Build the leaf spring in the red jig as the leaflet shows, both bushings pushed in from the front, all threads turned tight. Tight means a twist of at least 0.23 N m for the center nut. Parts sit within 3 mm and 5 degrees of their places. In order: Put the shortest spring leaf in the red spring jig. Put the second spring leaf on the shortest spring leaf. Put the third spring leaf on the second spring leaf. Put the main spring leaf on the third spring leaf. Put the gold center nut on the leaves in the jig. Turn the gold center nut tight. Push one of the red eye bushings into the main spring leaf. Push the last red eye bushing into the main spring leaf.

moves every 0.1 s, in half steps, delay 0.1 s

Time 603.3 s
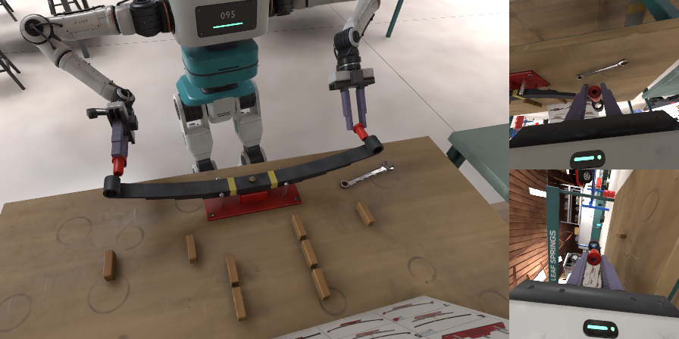C549 R416652387523500403500600500032e344612481 L586657428516571431597500523032e607594541

hold
hold
hold
R499498498 L501498497
R497498495e500494496 L501494494
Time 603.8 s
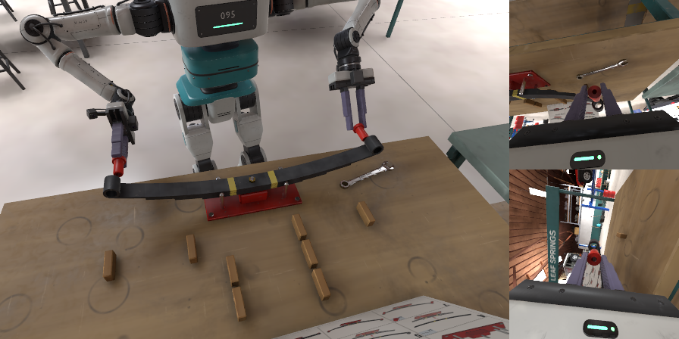C549 R417652386523500403500600500032e344612481 L586657428516571431597500523032e607594541

R495498492 L501492494
R494500490 L503492493
R494498490 L503490493
R495498492 L501490494
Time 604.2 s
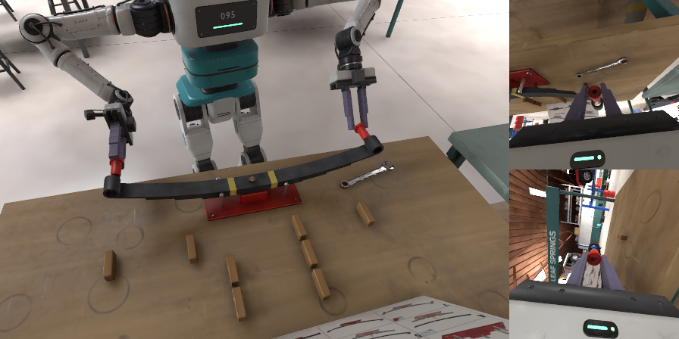C549 R415652384523500403500600499032e344612480 L587655427516571431597500523032e607593540

R495498492 L501492494
R496498490e501496494 L502494492
R498500489e503494489 L504498491
R501502490e504494483 L504500491
